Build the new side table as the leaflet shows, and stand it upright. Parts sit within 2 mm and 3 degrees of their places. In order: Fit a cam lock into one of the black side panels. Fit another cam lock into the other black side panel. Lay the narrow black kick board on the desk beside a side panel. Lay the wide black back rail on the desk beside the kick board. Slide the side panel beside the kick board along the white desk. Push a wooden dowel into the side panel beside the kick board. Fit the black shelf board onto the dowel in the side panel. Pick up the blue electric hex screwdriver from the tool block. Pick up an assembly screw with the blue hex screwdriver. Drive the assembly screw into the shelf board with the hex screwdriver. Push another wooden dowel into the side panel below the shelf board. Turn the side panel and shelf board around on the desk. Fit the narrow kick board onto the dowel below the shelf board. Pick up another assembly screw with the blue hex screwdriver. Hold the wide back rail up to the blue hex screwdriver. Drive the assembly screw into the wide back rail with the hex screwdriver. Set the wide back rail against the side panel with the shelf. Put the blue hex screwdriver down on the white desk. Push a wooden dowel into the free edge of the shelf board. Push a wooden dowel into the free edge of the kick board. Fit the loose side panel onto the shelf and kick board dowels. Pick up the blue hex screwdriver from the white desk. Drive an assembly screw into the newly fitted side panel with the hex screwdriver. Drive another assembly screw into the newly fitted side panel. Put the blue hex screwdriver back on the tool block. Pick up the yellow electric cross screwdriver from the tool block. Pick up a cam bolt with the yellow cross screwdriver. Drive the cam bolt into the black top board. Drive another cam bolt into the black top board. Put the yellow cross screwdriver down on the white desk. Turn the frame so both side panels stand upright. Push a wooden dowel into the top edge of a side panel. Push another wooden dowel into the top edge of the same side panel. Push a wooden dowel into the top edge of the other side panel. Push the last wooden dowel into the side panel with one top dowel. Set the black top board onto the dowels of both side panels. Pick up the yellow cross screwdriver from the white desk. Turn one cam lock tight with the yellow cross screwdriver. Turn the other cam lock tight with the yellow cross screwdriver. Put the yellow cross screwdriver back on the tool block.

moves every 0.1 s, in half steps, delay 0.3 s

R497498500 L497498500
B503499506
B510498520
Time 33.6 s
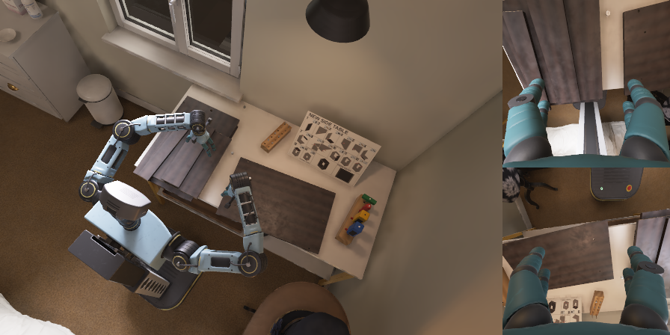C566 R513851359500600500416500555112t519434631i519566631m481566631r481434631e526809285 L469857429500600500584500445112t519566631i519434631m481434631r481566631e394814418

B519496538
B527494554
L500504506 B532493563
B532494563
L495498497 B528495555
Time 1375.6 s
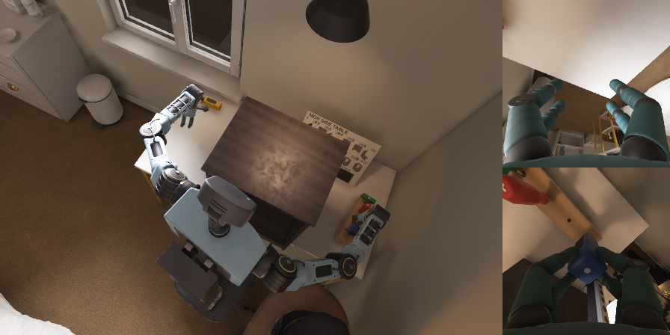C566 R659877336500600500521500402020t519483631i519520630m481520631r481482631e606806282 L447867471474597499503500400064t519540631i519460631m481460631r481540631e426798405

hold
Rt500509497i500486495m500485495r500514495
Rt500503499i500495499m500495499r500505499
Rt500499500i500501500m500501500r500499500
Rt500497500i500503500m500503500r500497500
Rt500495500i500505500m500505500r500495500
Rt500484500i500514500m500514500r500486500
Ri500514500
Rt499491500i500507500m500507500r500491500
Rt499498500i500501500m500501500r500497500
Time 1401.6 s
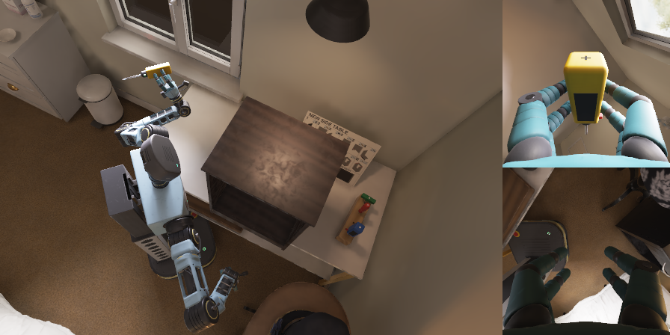C566 R507925279500600500533500405050t518467631i519533631m481533632r481467631e483807242 L420806494457414528472542586034t519525630i519474630m481475630r481525631e378866443

L478448480535494523500
L482454481530496520500e482482494
L486464486523496515500e491492495
L491476492513498510500e496498495
hold
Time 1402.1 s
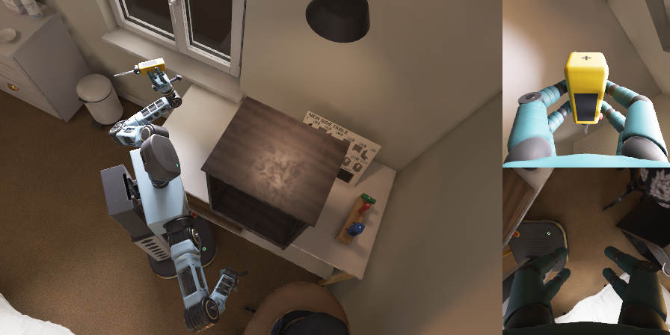C566 R507925278500600500533500405050t518467631i519533631m481533632r481467631e483807242 L415794488471404502464513592034t518525630i519475630m481475630r481525631e373861441

hold
L499498498
hold
hold
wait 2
L500500500
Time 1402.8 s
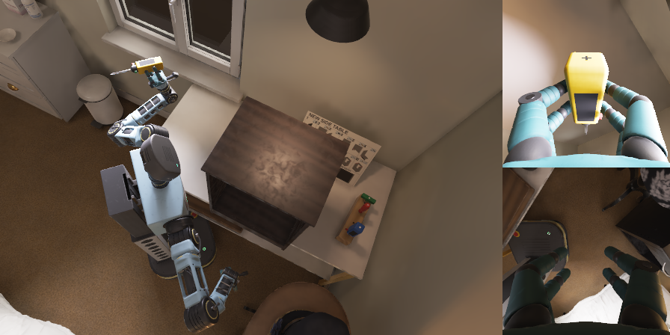C566 R507925279500600500533500405050t518467631i519533631m481533632r481467631e483807242 L414791487476403494462504592034t518525630i519475630m481475630r481525631e372860440

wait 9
B498497496
B493492489
B488485480
B482478471
B477471462
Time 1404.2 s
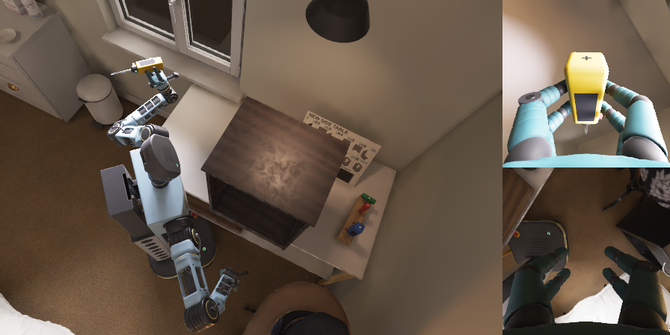C566 R507925278500600500532500405050t518467631i519533631m481533632r481467631e483807242 L415791487476403494462504593034t518525630i519475630m481475630r481525631e372860440

B471466454
B467461447
B462456441
B459452436
B455450431
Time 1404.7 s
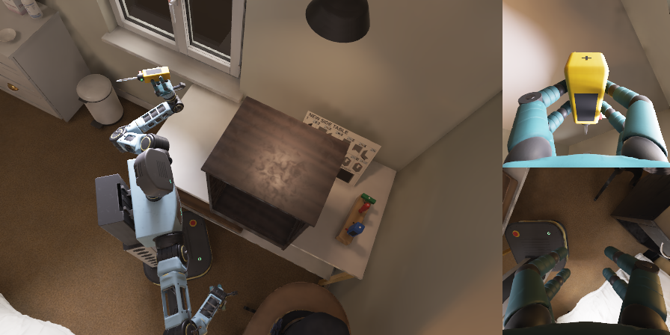C566 R492925255500600500522500402050t518467631i519533631m481533632r481467631e464807222 L424791473476403497473504596034t518525630i519475630m481475630r481525631e376860431

B453447427
B451445424
B450444423
B450444423
B451445423
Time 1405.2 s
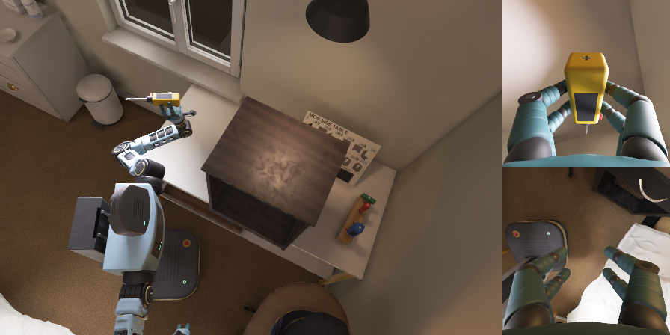C566 R453925213500600500498500400050t518467631i519533631m481533632r481467631e418807187 L437791441476403503496504600034t518525630i519475630m481475630r481525631e381860411

B452446425
B453448428
B456450432
B460454437
B464458443
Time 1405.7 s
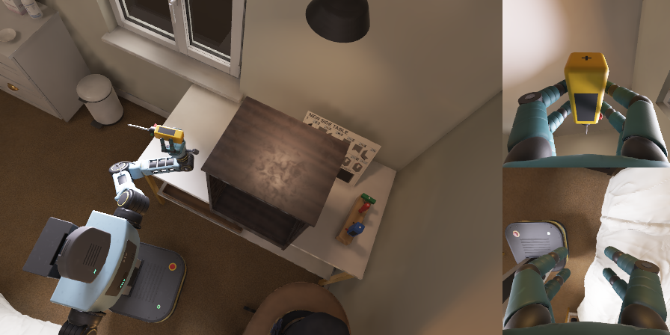C566 R397925177500600501471501404050t518467631i519533631m481533632r481467631e356807161 L443791400477403509523504597034t518525630i519475630m481475630r481525631e381860387

B468463450
B473468457
B479474465
B484480474
B489487483
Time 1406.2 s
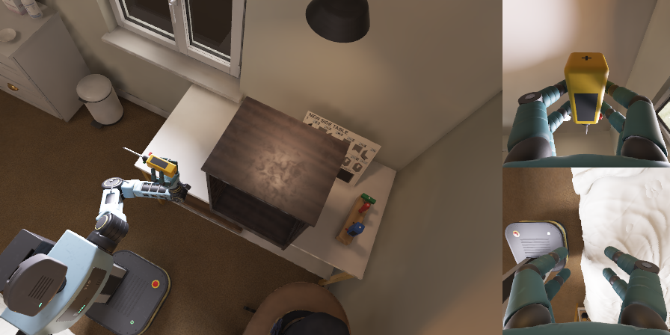C566 R345925160501600500451501413050t518467631i519533631m481533632r481467631e303807154 L439791368480403514543504590034t518525630i519475630m481475630r481525631e376860369

B495494492
B503499498
B511501501
Lt501462482i500553454m500553454r500447460 B521502503
B531503504
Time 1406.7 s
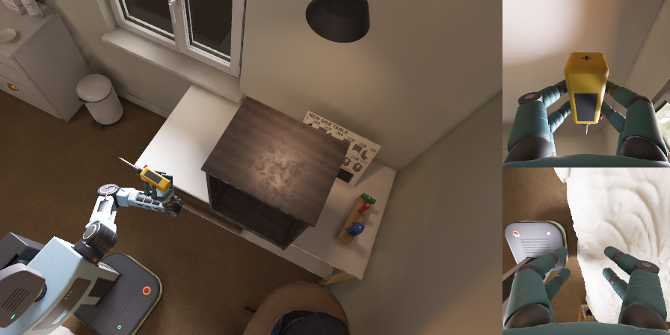C566 R325925156501600500444501417050t518467631i519533631m481533632r481467631e282807154 L435790356481403515551504586034t518525630i519475630m481475630r481525631e373860362

L503498495 B540504505
B547505506
B554506507
B560507507
B565507507
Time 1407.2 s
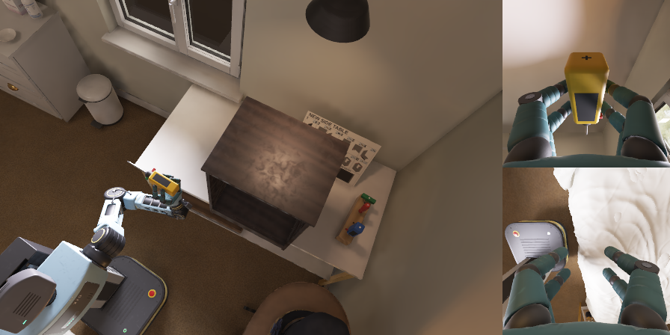C566 R336925151501600500445500417050t518467631i519533631m481533632r481467631e294807147 L445791352481403515550504586034t519525630i519475630m481475630r481526631e383860357

B569507508
B571507509
B572508509
B571508509
B569507508
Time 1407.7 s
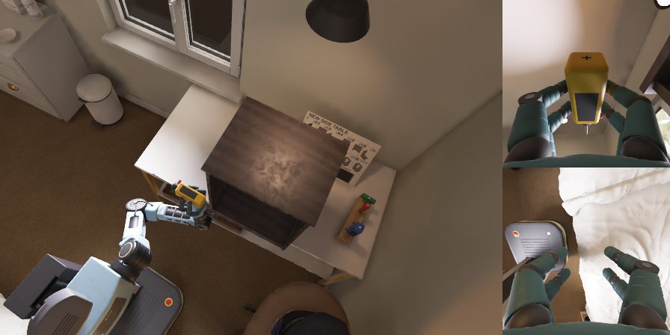C566 R367925137500600500447500415050t518467631i519533631m481533632r481467631e325807132 L471791340481403515548504588034t519525630i519475630m481475630r481526631e408860344

B565507508
B560506507
B554506507
B547505506
B539504505
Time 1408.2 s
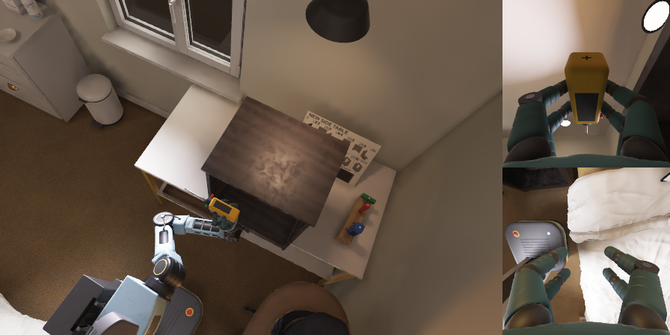C566 R404925121500600500450500414050t518467631i519533631m481533632r481467631e361807116 L501791328480403514545504589034t519525630i519475630m481475630r481526631e438860329

B530503503
B520502502
B511501501
Lt499462481m500552455r500446458
hold
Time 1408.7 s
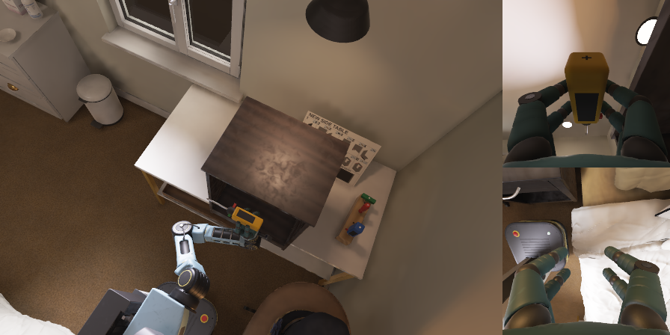C566 R427925112500600500451500413050t518467631i519533631m481533632r481467631e384806106 L521791320480403514543504590034t519525630i519475630m481475630r481526631e456860321

hold
hold
hold
hold
hold
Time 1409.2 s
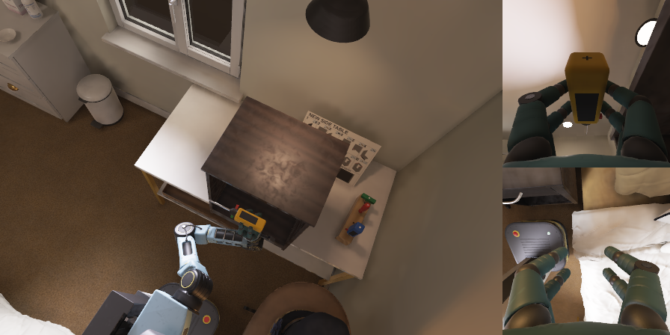C566 R429925111500600500452500413050t518467631i519533631m481533632r481467631e387807104 L522791320480403514543504590034t518526630i519475630m481475630r481526631e459860320

hold
R500504500 L497502500
R500518500e500518500 L500516500e500518500
R500536500e500536500 L500534500e500536500
R498556501e500554500 L500552500e500552500
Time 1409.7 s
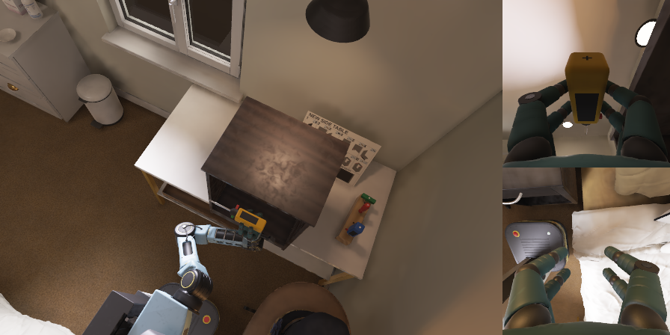C566 R430925111500600500452500412050t518467631i519533631m481533632r481467631e387807104 L522791320480403514543504590034t518526630i519475630m481475630r481526631e459860320

R500566500e500566497 L500564500e499558498
R500566500e500566497 L497564500e499556498
R499560498e502558499 L497556500e499556498
R497554500e500552500 L497550500e500554500
R497548500e498548501 L500546500e501554502
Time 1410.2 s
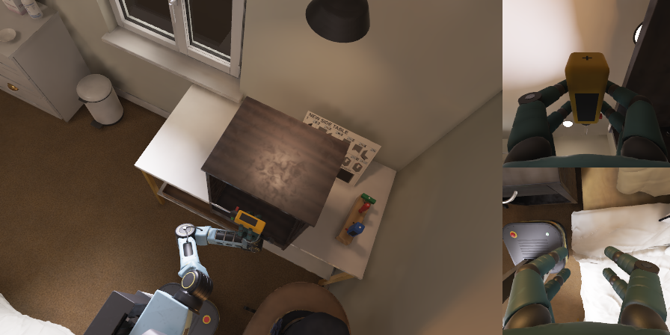C566 R430932111500600500452500412050t518467631i519533631m481533632r481467631e387814104 L522799320480403514543504590034t518526630i519475630m481475630r481526631e459867319

R500536500e498538504 L500536500e504548505
hold
hold
hold
hold
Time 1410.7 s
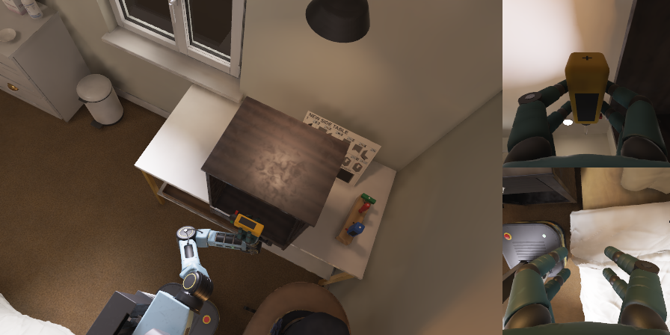C566 R429943111500600500452500412050t518467631i519533631m481533632r481467631e387825104 L522810320480403514543504590034t518526630i519475630m481475630r481526631e459878319

L508496522
L519496544
L535494573
L545494591500502500500
L552492605
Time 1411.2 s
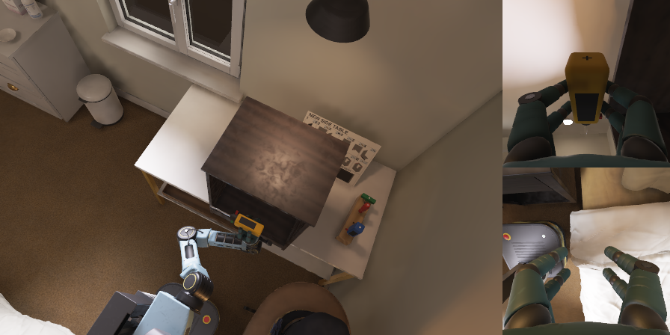C566 R429944111500600500452500413050t518467631i519533631m481533632r481467631e387826104 L523810321480403514543504590034t518526630i519475630m481475630r481526631e459880320

L554490611
L555490616498502501500e560470525
L555490616
L555490616
L554490614498502501500
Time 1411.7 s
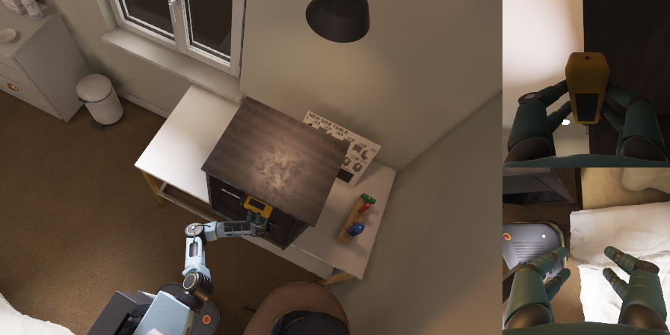C566 R430944111500600500452500412050t518467631i519533631m481533632r481467631e387826104 L533810340480403513544503590034t518526630i519475630m481475630r481526631e468878324

L551488611
L549488605
L538484588497502503500
L528478571
L512472552
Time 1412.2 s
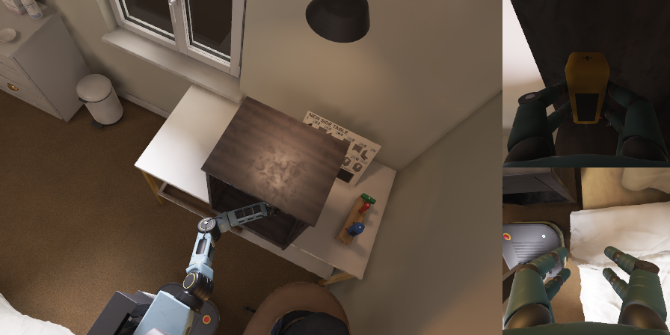C566 R430944111500600500452500412050t518467631i519533631m481533632r481467631e387826104 L544808364480403512544502590034t518526630i519475630m481475630r481526631e483870328

L503466541
L497464531
L493460526
L491460523
L490462522
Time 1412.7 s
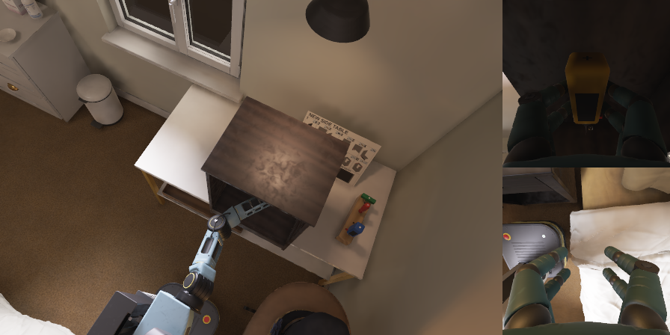C566 R430944111500600500452500412050t518467631i519533631m481533632r481467631e387826104 L549804377481403513545503589034t518526630i519475630m481475630r481526631e494862329

L492472515
hold
hold
hold
hold
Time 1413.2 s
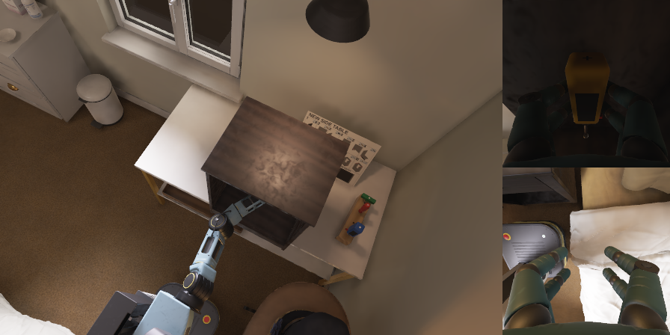C566 R430944111500600500452500412050t518467631i519533631m481533632r481467631e387826104 L547797382481403513545503589034t518526630i519475630m481475630r481526631e496859330

hold
hold
L496494495
hold
hold
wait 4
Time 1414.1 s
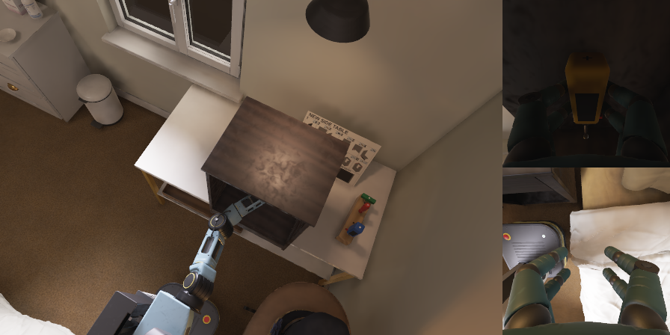C566 R430944111500600500452500412050t518467631i519533631m481533632r481467631e387826104 L547797382481403514545504589034t518526630i519475630m481475630r481526631e496859330

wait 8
L488492502
L481490505
L475488508
L474488509502502499500
L478490508
L480492507
L485494504
L487494503
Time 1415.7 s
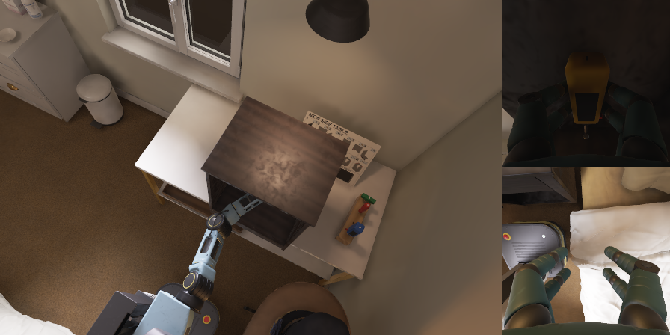C566 R430944111500600500452500412050t518467631i519533631m481533632r481467631e387826104 L544796383481403514546503589034t518526630i519475630m481475630r481526631e494859330

hold
L494496500
L496496498
hold
hold
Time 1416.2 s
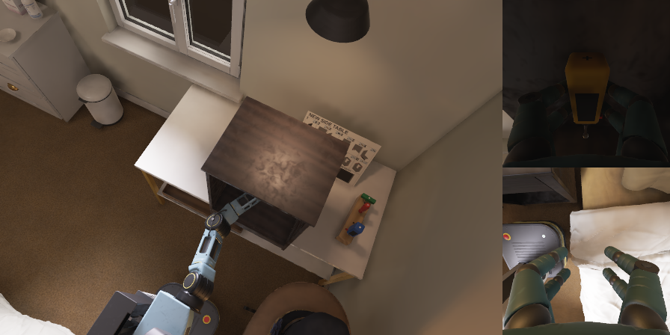C566 R430944111500600500452500412050t518467631i519533631m481533632r481467631e387826104 L542795385481403513546503589034t518526630i519475630m481475630r481526631e493860330

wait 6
L496496498
L494494500
hold
L494494500
L494496500
L494496500
L494496500
L494496500
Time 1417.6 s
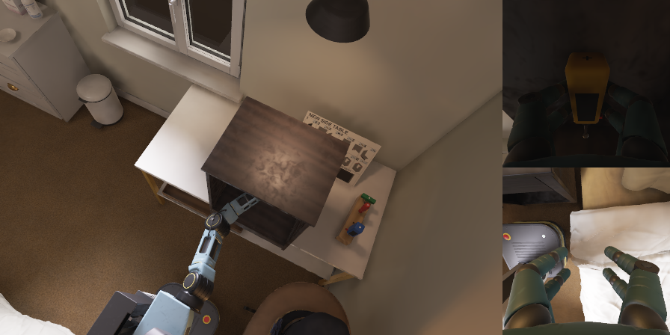C566 R430944111500600500452500412050t518467631i519533631m481533632r481467631e387826104 L541795385481403513546503589034t518526630i519475630m481475630r481526631e492860331

L494496500
L494496500
L494496500
hold
L494496500
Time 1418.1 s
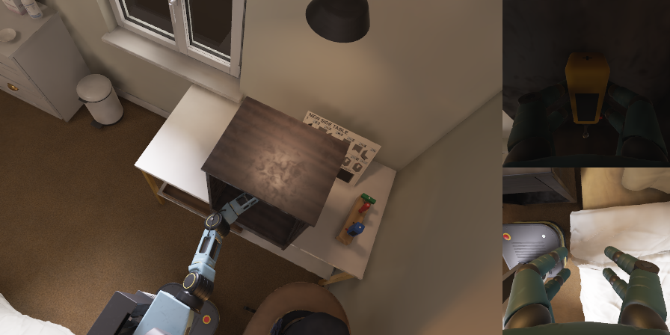C566 R430944111500600500452500412050t518467631i519533631m481533632r481467631e387826104 L540795385481403513546503589034t518526630i519475630m481475630r481526631e492860331

hold
L494496500
hold
L494496500
L494496500
